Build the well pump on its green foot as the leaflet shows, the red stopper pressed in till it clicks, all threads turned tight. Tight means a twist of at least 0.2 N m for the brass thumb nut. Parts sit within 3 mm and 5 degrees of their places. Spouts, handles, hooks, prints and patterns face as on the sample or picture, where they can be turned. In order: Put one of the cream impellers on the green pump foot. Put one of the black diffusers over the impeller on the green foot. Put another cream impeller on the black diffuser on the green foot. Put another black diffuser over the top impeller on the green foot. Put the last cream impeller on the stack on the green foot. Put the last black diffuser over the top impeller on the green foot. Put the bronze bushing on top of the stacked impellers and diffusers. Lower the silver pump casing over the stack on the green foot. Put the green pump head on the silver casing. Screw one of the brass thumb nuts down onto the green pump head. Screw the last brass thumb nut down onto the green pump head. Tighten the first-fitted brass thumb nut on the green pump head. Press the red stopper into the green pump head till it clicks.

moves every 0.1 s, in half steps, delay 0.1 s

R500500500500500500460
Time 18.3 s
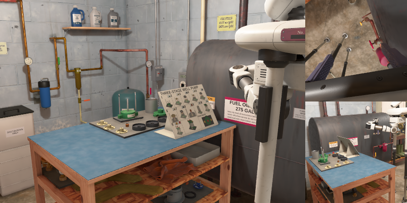C513 R688591565499600500589501545110e603546590

R493498502500494500460
R482492507500486500460
R468486513500470500500
R455480516500450500460
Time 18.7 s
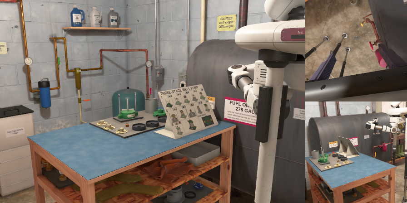C513 R684589566499600500584501555084e598544589

R451478518500438500460
R454480518500434500468
R457482517500432500500
R457482517500432500500
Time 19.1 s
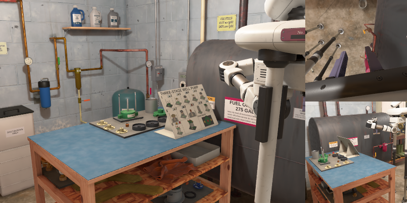C513 R673584571499600500543500590038e587539586

R458482516500432500500
R460482517500432500500
R458482516499432502500
R458480516499432502500
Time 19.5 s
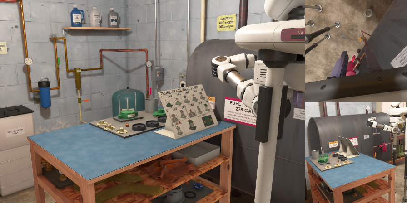C513 R664580574499600500494500600038e576533581

R455480516500432500500
R453478519500434500500
R457482517500446500500
R468486513500464500500e469492479
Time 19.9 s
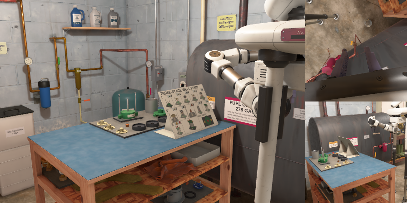C513 R655576578499600500452500588038e566527574

R481492508501482498500
hold
hold
R500500500499500502500
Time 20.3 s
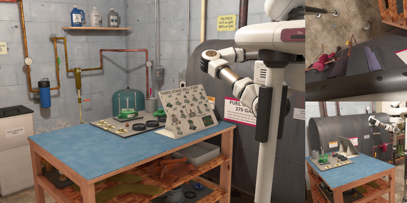C513 R653576578500600500448500585038e563527572

hold
R500500500500500500500 B500502499
B499504498
B499506497
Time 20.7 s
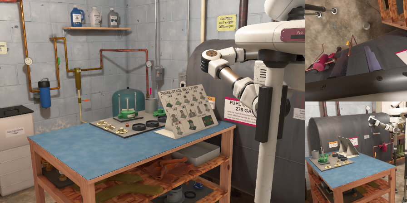C513 R653576578500600500448500585038e563527572

B499507497
B499509496
B498511495
B498513494
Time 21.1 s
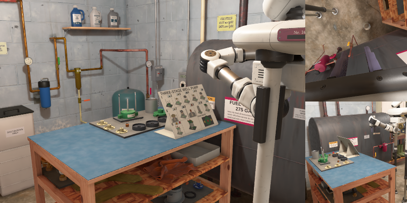C513 R652576576500600500449500586038e562527571

B497515493
B497516493
B497518492
B497520491
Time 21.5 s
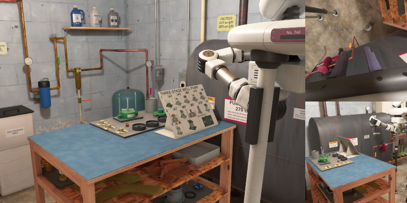C513 R649576571500600500451500587038e559527568

B497522490
B496523489
B496524489
B496526488
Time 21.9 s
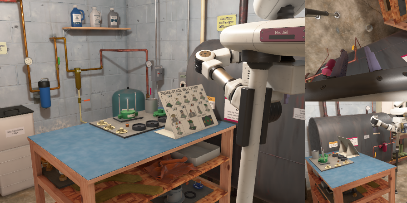C513 R645576565500600500454500589038e555527565

B496528487
B495529486
B495531486
B495532486
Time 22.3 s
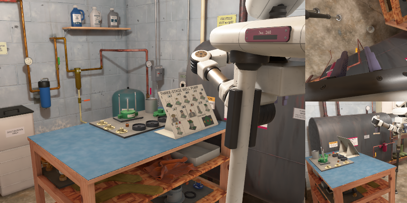C513 R639576557500600500457500590038e549527560

B495533485
B494535484
B494536483
B494537483
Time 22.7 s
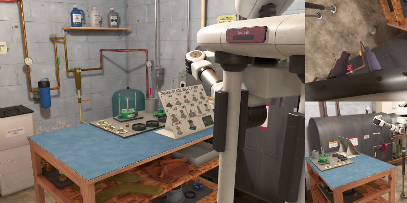C513 R632576548500600500461500592038e542527556

B494538482
B494540482
B494541481
B494541481
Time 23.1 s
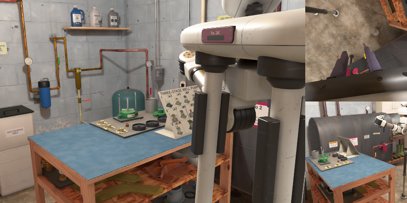C513 R623576538500600500466500594038e534527551

B494542481
B493543480
B493544480
B493545480
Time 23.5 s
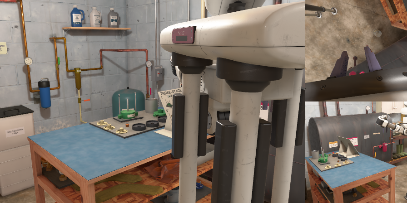C513 R613576528500600500472500596038e525527546

B493545479
B493546479
B493546479
B493547479
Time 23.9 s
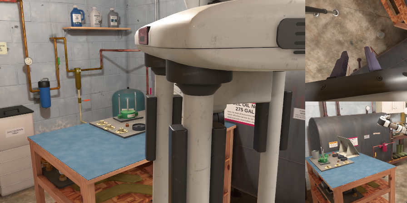C513 R602576517500600500478500598038e515527541

B493547478
B493547478
B493547478
B493548478
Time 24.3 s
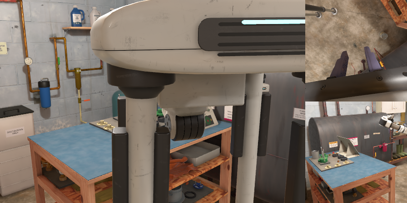C513 R588576507500600500485500599038e505527537

B493548478
B493548478
B493548478
B493547478
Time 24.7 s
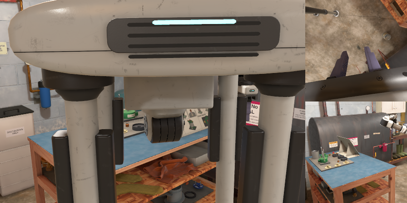C513 R576576499500600500491500600038e493527533

B492547478
B492547479
B493547479
B493546479
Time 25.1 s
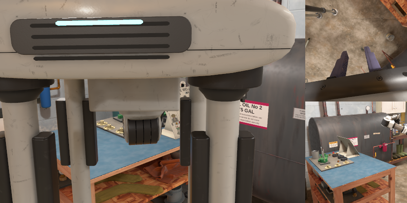C513 R561575490500600500498500600038e482527530

B493546479
B493545479
B494545479
B494544480
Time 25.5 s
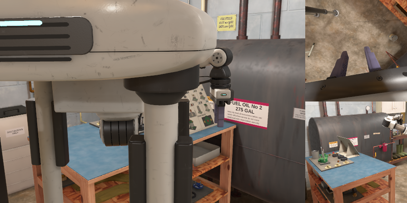C513 R550576483500600500504500600038e472527528

B493543480
B493542481
B494541481
B494540481
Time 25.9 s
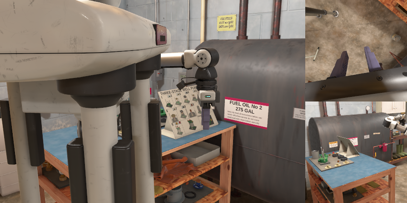C513 R537575478500600500510500600038e462527527

B494539482
B494538483
B494537483
B494536483
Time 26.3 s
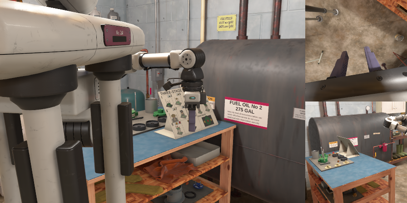C513 R523576473500600500516500599038e452527527

B495535484
B495534485
B495532485
B495530486
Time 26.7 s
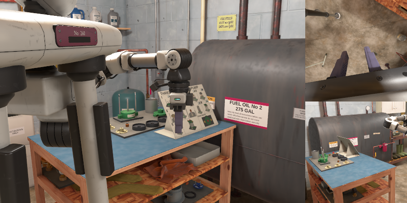C513 R513576470500600500520500598038e444527526

B495529487
B495528487
B496526488
B496525489
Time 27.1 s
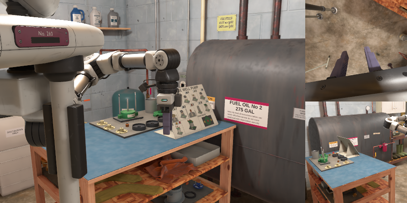C513 R505575467500600500523500597038e437527527

B497523489
B497521490
B497519491
B497518492
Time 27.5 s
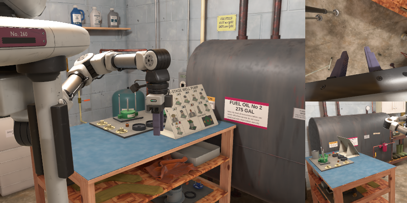C513 R497576466500600500526500596038e432527527

B497516492
B497515493
B498513494
B498511495
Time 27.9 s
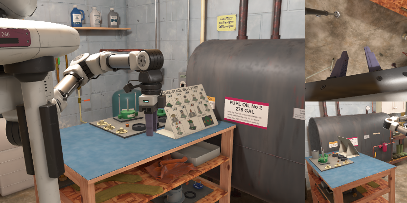C513 R493575465500600500528500596038e429527527

B499509496
B499507497
B499505498
B499503499
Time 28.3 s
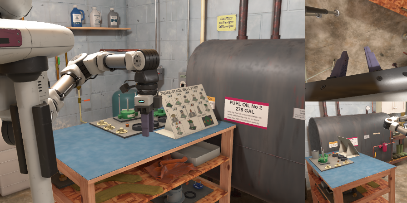C513 R491576464500600500529500596038e427527527

hold
hold
hold
B502502500
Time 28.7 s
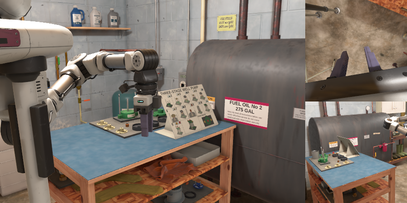C513 R491576464500600500529500596038e427527527

B505507500
B510513499
B515519498
B520525498
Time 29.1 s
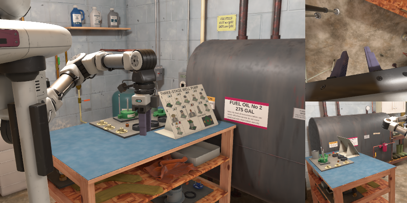C513 R488576469500600500529500596038e424527533

B523530498
B526534498
B529538498
B531540498
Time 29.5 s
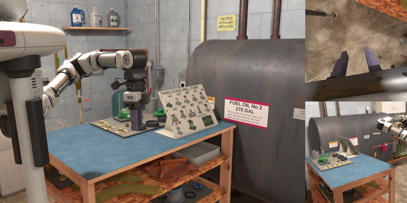C513 R479576484500600500530500595038e416527548

B533541498
B533542497
B533541497
B531540497
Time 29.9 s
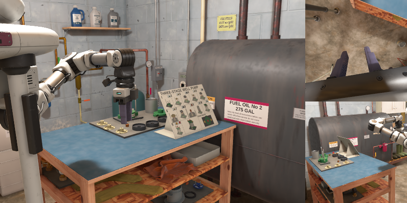C513 R468576503500600500531500595038e406527567

B530538498
B527535498
B524531498
B520526498
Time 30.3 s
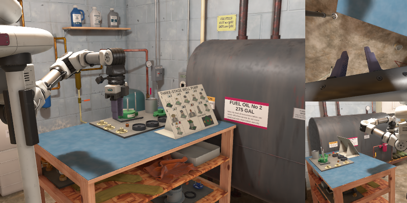C513 R459576520500600500531500595038e397527584

B516521499
B512515499
B507509500
hold
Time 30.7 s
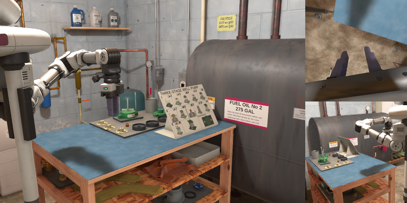C513 R455576527500600500532500595038e393527592

B501502500
B501504499
B502508498
B502511498
